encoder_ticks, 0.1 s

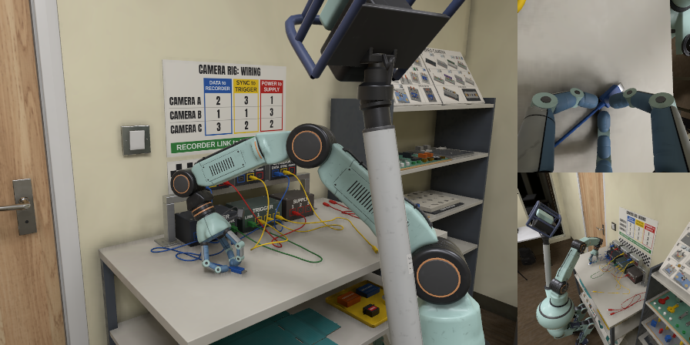R joints -31 32 72 0 98 -108, 377 245 857, -52 -19 -83, -68 68 28, 19, tips 0 -17 133, 15 8 133, -15 9 132. Torso joints 91. Base. Camera -403 773 1296, 77 -61 -20, -62 -79 0
1699,2414,2869,2049,3163,822,19,0,-17,133,15,8,133,-15,9,132,91,0,0,2048

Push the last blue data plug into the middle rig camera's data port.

1699,2414,2871,2048,3160,821,18,0,-17,133,14,8,133,-15,8,133,91,0,0,2048
